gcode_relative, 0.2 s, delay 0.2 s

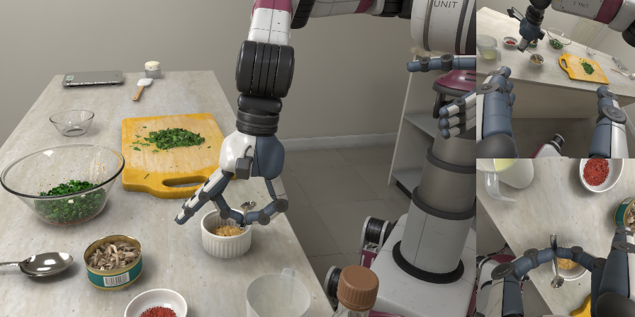R 714 -212 98, 18 0 -98, 45 -89 9, 1, tips 0 -12 128, 23 91 139, 0 7 132, -23 91 139. L 438 -31 273, 46 -80 -39, -75 -58 32, 126, tips 0 76 145, 23 -74 147, 0 -74 147, -23 -74 147. Camera 1158 76 473, -74 -50 -45, -57 82 2

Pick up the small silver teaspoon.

T1 G91 G1 X0.9 Y-0.3 Z-3.8 A-3.2 B-3.2 C6.9 S0.0
